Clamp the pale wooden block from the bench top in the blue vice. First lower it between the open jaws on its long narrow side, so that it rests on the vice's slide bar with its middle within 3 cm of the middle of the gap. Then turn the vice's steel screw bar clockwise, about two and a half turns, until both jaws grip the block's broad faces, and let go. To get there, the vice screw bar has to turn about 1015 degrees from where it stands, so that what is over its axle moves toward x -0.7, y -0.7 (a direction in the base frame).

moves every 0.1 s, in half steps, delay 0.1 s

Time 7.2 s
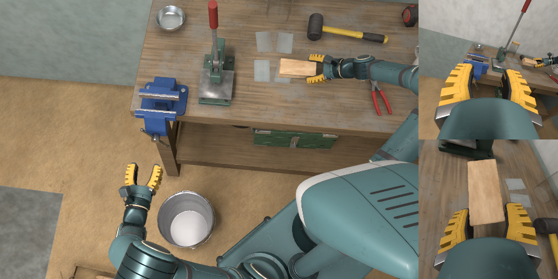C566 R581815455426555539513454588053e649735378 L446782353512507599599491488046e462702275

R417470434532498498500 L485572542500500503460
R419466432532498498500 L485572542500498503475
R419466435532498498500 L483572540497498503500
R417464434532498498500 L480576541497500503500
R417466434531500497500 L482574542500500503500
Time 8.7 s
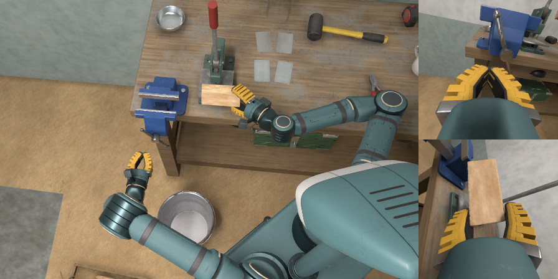C566 R512798420429516569504403525053e633788402 L433837385512508599599499488000e440751311

R388502502532498495500e379534539 L492538519
R389502501532498495500e381524530 L495520509
R393502502529500495500e387514522
R393500502524500499500e391510515
R398500503517498498500e395508506
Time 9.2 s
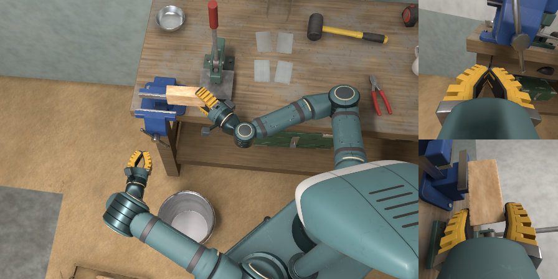C566 R481799421429498571500400497053e596795412 L431844389512509599599500488000e440760314

R412502504 L500500500
R439502502503500500500
R468500502
hold
hold
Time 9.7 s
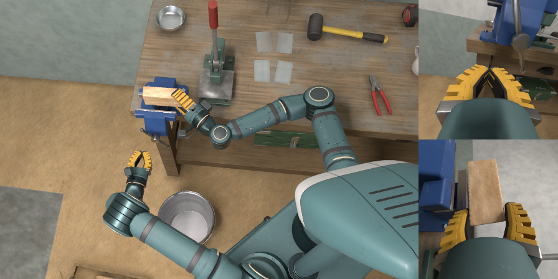C566 R467799421429495570499400492053e582796412 L431844388511509599599500489000e440760314

hold
hold
R499500502
hold
R500506500
R500516500
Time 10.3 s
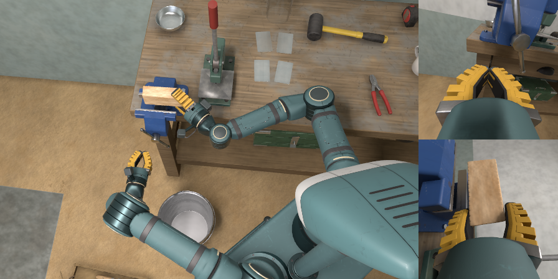C566 R467799421429495570499400493053e582796412 L431844389512509599599500488000e440760314

R499532502
R495546503
R491552505
R487556507
R485550506
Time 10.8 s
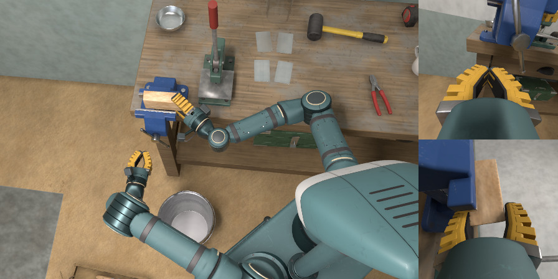C566 R465811422429495570500400492053e580802410 L431844389511509599599500488000e440760314

R486544504
R492532501
R497522500
R500514500
R500510500e501512496
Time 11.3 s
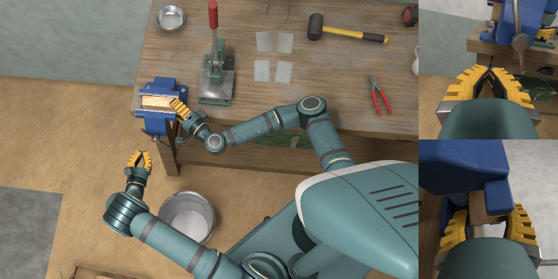C566 R463818423429495570500400492053e578806408 L431844388511509599599500488000e440760314

hold
hold
hold
R497506500501500496527
hold
hold
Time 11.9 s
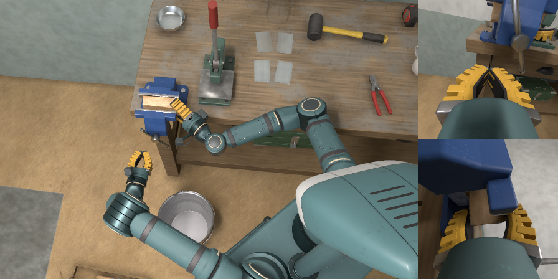C566 R463819423429494570501400491054e579808408 L431844388512509599599500488000e440760314

hold
R501498498498500499500
hold
R506500499
R515500494
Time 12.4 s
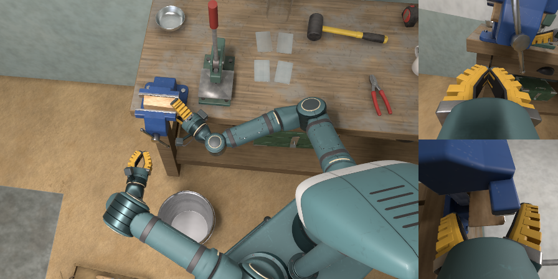C566 R463819423429495570499400492080e579807408 L431844389512509599599500488000e440760314

R535498485 L501498506
R557492477 L497494516
R580484474 L493484531
R594472473 L489472545
R602464475e595480500 L487456548
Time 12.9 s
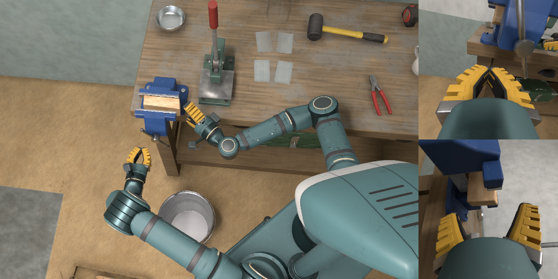C566 R479816417429495570499400492080e593806409 L430841394512509599599500488000e441759316

R602460475e599476495 L486444540
R586466479e583476492 L486444524
R560474486e559480494 L493458512
R533486494 L496478505
R514494498 L499492502
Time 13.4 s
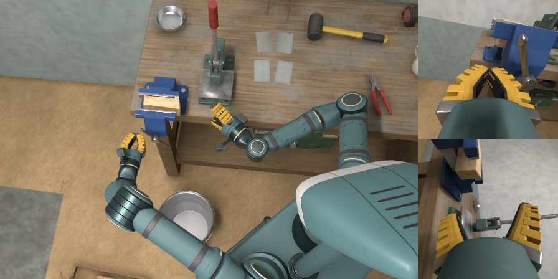C566 R498809413429495570499400492080e611800408 L427830400512509599599500488000e443752316

hold
L500500500
hold
R500500500 L503490500
L508470499
L522444498
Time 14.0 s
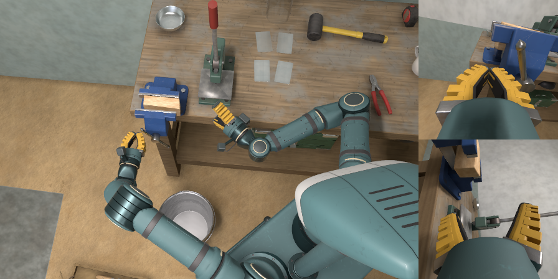C566 R498809413429495570499400492080e612800408 L428827400511509599599500489000e443749315

L545426495e524424489
L570428492
L596440495
L607472494
L612498495
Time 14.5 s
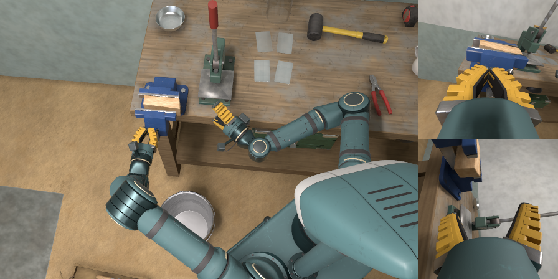C566 R498809413429495570499400492080e612800408 L442814398511510599599501489000e448735313

L605540494
L588572496
L572588499
L532604498e494594546
L493608502
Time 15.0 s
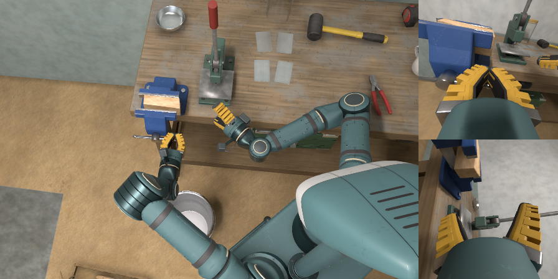C566 R499808412429495570499400492080e612800407 L463829397511508599599501489000e450745323

L466610504
L437590508
L412564511
L398536513
L392516513
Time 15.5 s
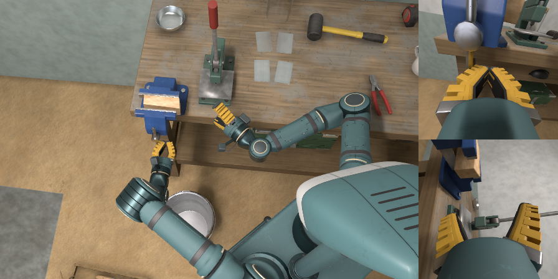C566 R499808412429495570499400492080e612800407 L447848399512509599599501488000e446764324

L393470514e490488484
L406438512e494464485
L428416509e498440483
L450404508e502424478
L492390504e512406479
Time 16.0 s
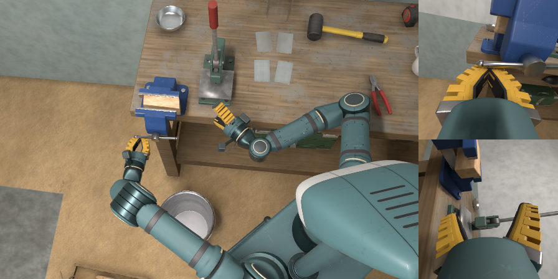C566 R498809413429495570499400492080e612800407 L428834402512510599599500488000e444755319

L527386498e520400478
L555394498e528404481
L583424495
L602456495
L612480495
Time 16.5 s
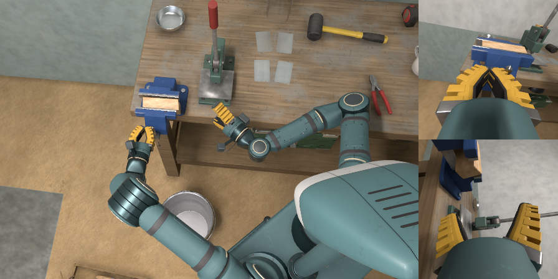C566 R498809413429495570499400492080e612800408 L441814400510510599599501489000e450734315

L615514495
L603550496
L578578499
L561594498e500584551
L521608499
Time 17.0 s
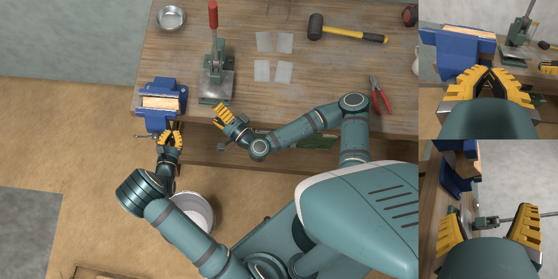C566 R499808412429495570499400492080e612800407 L462827399511509599599500489000e452742324

L485612503
L454604506
L426580510
L404550510
L396530511e483536486
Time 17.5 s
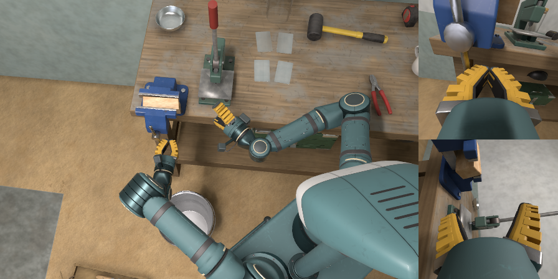C566 R499808412429495570499400492080e612800407 L450847400512508599599501488000e448763326

L389490516e485506483
L396456514e488482483
L418424509500498500500e494452482
L433412507
L472396509
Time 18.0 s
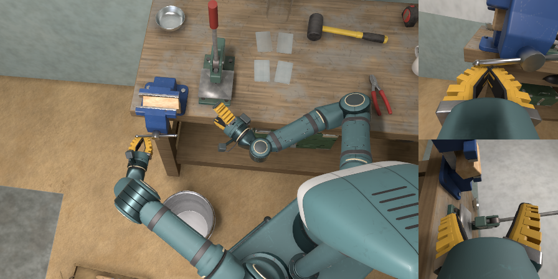C566 R498809413429495570499400492080e612800407 L428836403511509599599500489000e446757322

L509388502
L540388499
L569402497
L595436494e535426495
L610466494e535450508
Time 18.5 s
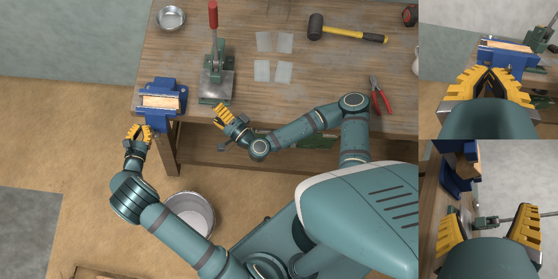C566 R498809413429495570499400492080e612800407 L439816401510511599599500490000e451736317

L613488496e529476518
L615530495
L595564497
L578586499
L552596499
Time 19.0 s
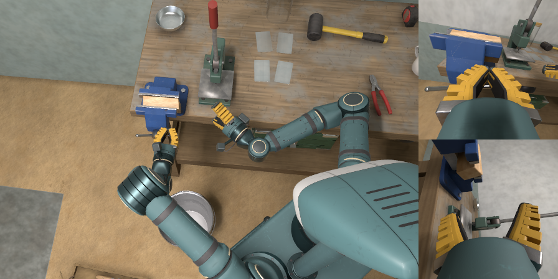C566 R498809412429495570499400492080e612800407 L461824400510509599599501489000e455740325

L507606501
L469606503e485596522
L441596506e484588510
L428566509
L431538506
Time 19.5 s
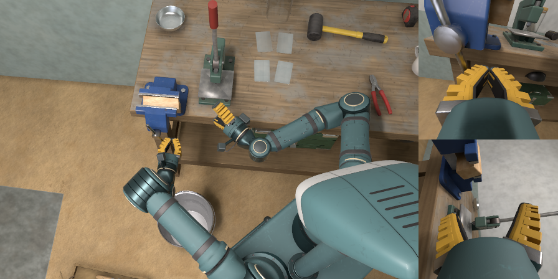C566 R499808412429495570499400492080e612800407 L453845402511508599599501489000e451761329

L453528504
hold
hold
L500498500
hold
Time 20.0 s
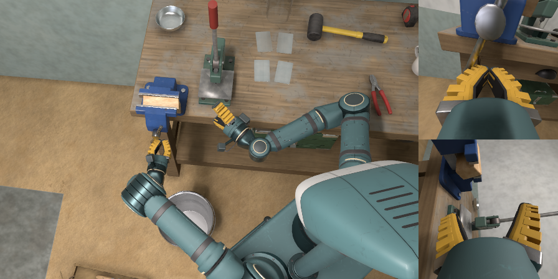C566 R498808413429495570499400492080e612800408 L447849402511509599599500489000e449765328

hold
L492500501
L482502503
L468502505
L458500505
L454494506
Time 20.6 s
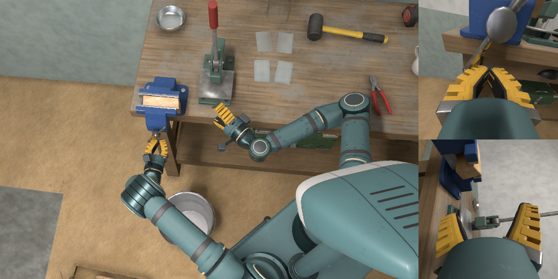C566 R499808412429495570499400492080e612800407 L442849403511509599599500489000e448766327

L454488506
L455484505
L452482505
L452478505
L451474504
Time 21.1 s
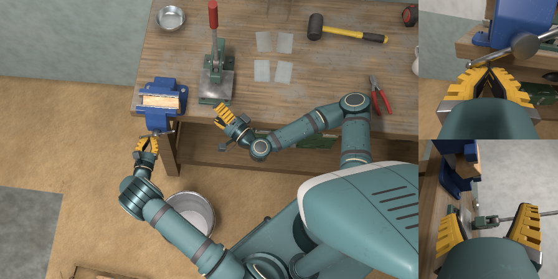C566 R499808412429495570499400492080e612800407 L433844404511509599599501489000e447764325

L465466505e501476496
L473456504
L478454505
L481452505
L486448504
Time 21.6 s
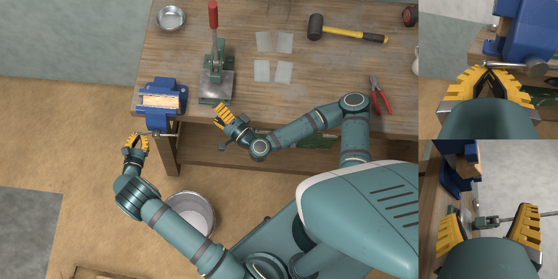C566 R498809413429495570499400492080e612800407 L428837404511510599599500489000e447759324

L491444505
L499442504
L503436503
L507432503
L513426503
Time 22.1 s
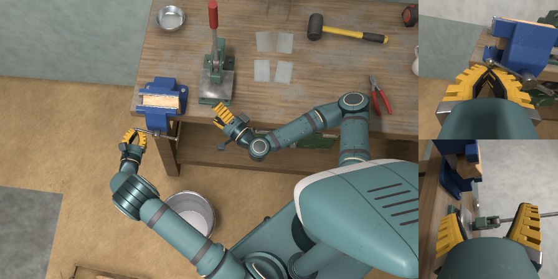C566 R498809413429495570499400493080e612800407 L428830404511512599599501489000e448751322

L520422503e516446493
L526420503
L534424502
L543428504
L541480497
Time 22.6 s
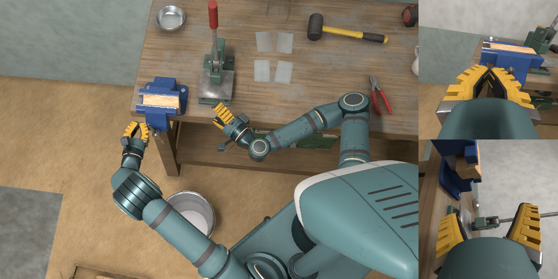C566 R499808412429495570499400492080e612800408 L433815404511508599599503489000e451740320

L535492498
L542490495
L551490494
L548496498
L545506498
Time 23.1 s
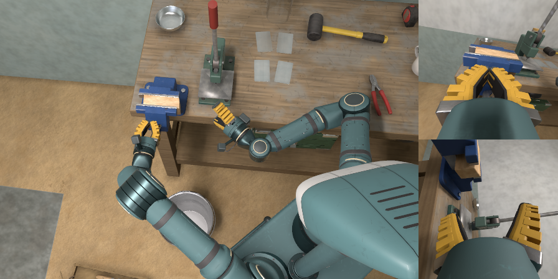C566 R499808412429495570499400492080e612800407 L443812403511509599599501489000e454733319

L547510496
L548514495
L545520495
L544522497
L548524498
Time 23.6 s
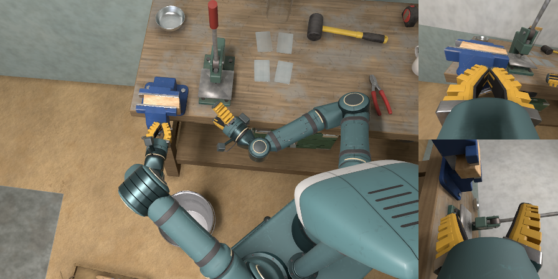C566 R498809413429495570499400492080e612800407 L452815402510509599599501490000e456732321

L551526497
L548522498
L545522498e509516520
hold
hold
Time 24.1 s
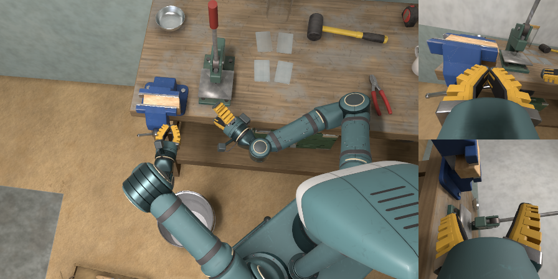C566 R499808412429495570499400492080e612800407 L459818402510507599599501490000e457735324

L514520498
hold
hold
L508514499
L501506498
L488496486
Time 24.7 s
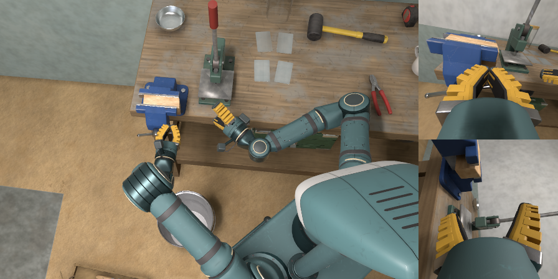C566 R498809412429495570499400492080e612800407 L459818402511508599599500489000e457735324

L474484469498500499540
L468476438500500500540
L475476413500500500540
L485476401500500500540
L491476400500502500540
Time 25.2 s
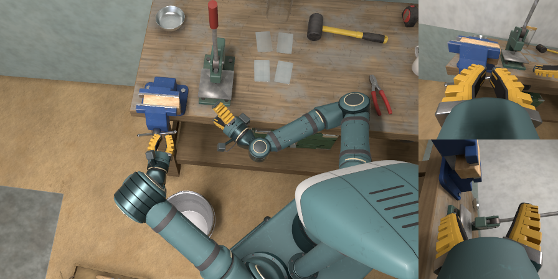C566 R498808413429495570499400492080e612800407 L453812385511508599599500489033e453727313

L496482422500502500540
L497488449500500500537
L499496479
hold
hold
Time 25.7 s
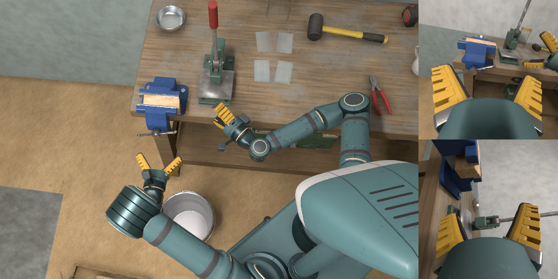C566 R498808413429495570499400492080e612800407 L452809374511509599599500489087e452723306

L500500500
hold
hold
hold
hold
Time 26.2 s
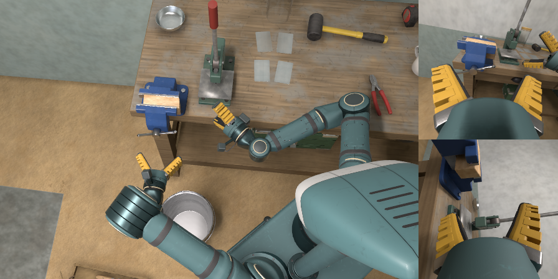C566 R498808412429495570499400492080e612800407 L452809374511509599599500489087e452723306

hold
hold
hold
hold
hold
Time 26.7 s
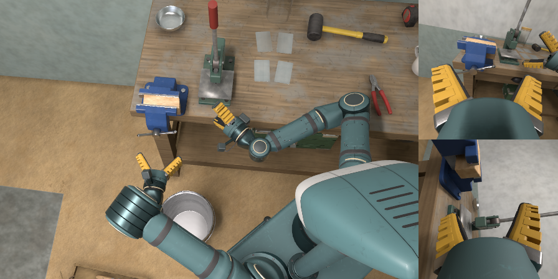C566 R498808412429495570499400492080e612800407 L452809374511509599599500489087e452723306

done
